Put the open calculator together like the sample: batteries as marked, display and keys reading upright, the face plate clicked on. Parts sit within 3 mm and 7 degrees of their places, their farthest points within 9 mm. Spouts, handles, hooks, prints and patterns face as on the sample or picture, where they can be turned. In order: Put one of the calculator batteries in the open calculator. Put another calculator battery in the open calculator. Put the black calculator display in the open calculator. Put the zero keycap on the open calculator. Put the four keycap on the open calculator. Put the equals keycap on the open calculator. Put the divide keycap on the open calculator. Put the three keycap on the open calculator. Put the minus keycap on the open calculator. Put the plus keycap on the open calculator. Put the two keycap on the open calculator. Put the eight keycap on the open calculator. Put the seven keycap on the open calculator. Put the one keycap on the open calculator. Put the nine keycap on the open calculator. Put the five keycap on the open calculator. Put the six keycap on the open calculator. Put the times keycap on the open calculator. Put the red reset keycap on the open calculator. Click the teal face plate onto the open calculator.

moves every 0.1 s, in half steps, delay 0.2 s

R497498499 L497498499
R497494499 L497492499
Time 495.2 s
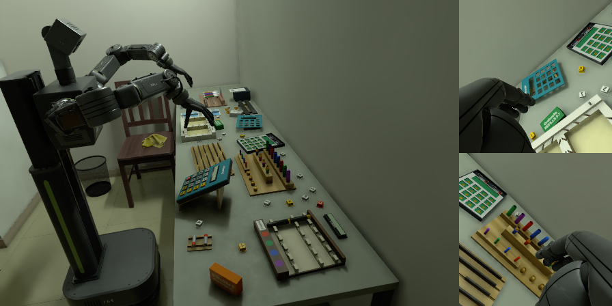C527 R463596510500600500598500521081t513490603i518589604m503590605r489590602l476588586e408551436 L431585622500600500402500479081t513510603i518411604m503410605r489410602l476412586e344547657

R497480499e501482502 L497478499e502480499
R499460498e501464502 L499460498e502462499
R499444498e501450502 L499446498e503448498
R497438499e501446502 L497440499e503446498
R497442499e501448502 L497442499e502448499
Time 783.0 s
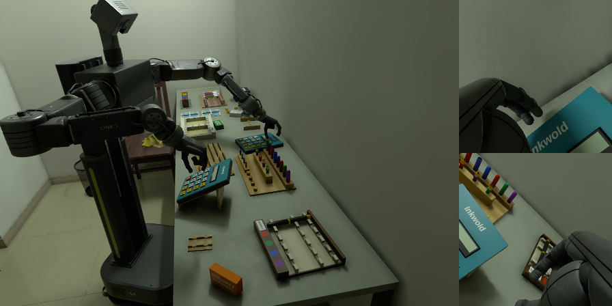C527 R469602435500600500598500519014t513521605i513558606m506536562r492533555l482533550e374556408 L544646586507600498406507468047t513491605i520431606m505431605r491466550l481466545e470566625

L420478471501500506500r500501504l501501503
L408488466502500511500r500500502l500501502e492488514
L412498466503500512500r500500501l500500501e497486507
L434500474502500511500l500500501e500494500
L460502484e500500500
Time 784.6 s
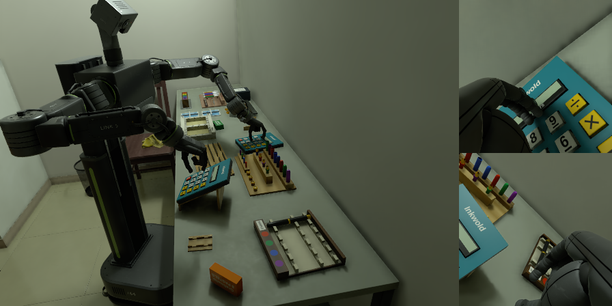C527 R469602435500600500598500519014t513521605i513558606m506536562r492533555l482533550e374556408 L524646579500600500405500468047t513491605i520431606m505431605r492466555l482467550e467564629

L498522501t500499500m501499500
L498528501
L499528503501500502500
Li501500500
hold
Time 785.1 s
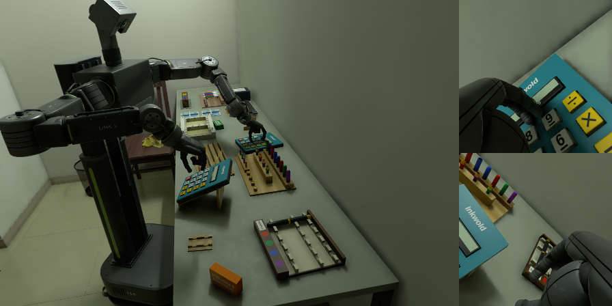C527 R468602435500600500598500519014t513521605i513558606m506536562r492533555l482533550e375556408 L524647579501600499405501467047t512491604i519431605m505431605r492466555l482467550e468566628

Lt502499501m500499501
hold
Lm500498501
L497518502
L497502502t502498500
L498484501
L499468498t502499500i501501500m500498501
L499462498m500499501e499476505
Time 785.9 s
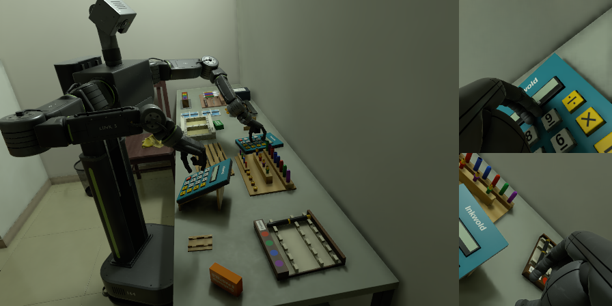C527 R469602435500600500598500519014t513521605i513558606m506536562r492533555l482533550e375556408 L524647579500600500405500467047t512490605i520430605m505431605r492466555l482467550e468565629

L497470499t499501500m500501500
Li499500500
hold
hold
L498500501
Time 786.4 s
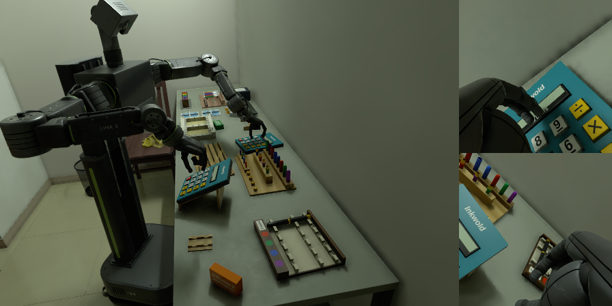C527 R469602435500600500598500519014t513521605i513558606m506536562r492533555l482533550e374557408 L524642579500600500405500467047t513490605i520431605m505431606r492466555l482467550e467562629

L497496502t500503500i500497500m500498500
L492478502t500509500i500492500m500492500
L484456505t500510500i500490500m500490500
L466438509i500493500
L447428513
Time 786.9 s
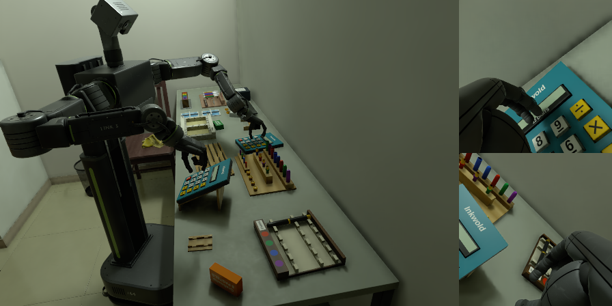C527 R469602435500600500598500519014t513521605i513558606m506536562r492533555l482533550e374557408 L524640579500600500405500468057t513495605i520426605m505426606r492466555l482467550e466561631

L437428516
L441434514
L459456510
hold
L492494502
